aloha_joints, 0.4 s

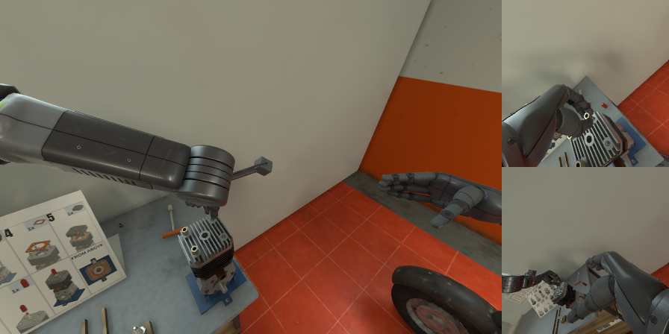R joints 26 127 -62 118 33 60 137, 279 -354 370, 1 98 -17, 100 -2 -6, 96, tips 15 -12 123, 21 106 124, 4 106 125, -13 107 122, -28 104 102. L joints 123 16 -111 121 79 -83 120, 388 32 274, 0 1 -100, -96 -29 -1, 4, tips 15 -37 124, 24 -55 125, 6 -56 125, -10 -42 56, -22 -42 51. Torso joints 382. Base. Camera 76 -16 639, 79 -12 -61, -15 -99 0
[2.154, 0.284, -1.937, 2.108, 1.385, -1.447, 2.092, 0.04, 0.015, -0.037, 0.124, 0.024, -0.055, 0.125, 0.006, -0.056, 0.125, -0.010, -0.042, 0.056, -0.022, -0.042, 0.051, 0.446, 2.222, -1.079, 2.058, 0.583, 1.049, 2.389, 1.00, 0.015, -0.012, 0.123, 0.021, 0.106, 0.124, 0.004, 0.106, 0.125, -0.013, 0.107, 0.122, -0.028, 0.104, 0.102, 0.382, 0.000, 0.000, 0.000]

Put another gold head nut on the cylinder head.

[2.149, 0.283, -1.941, 2.107, 1.379, -1.444, 2.093, 0.00, 0.015, -0.049, 0.120, 0.022, -0.049, 0.124, 0.006, -0.050, 0.122, -0.010, -0.042, 0.056, -0.021, -0.041, 0.051, 0.446, 2.222, -1.079, 2.058, 0.583, 1.048, 2.389, 1.00, 0.015, -0.012, 0.123, 0.021, 0.106, 0.124, 0.004, 0.106, 0.125, -0.013, 0.107, 0.122, -0.028, 0.104, 0.102, 0.382, 0.000, 0.000, 0.000]
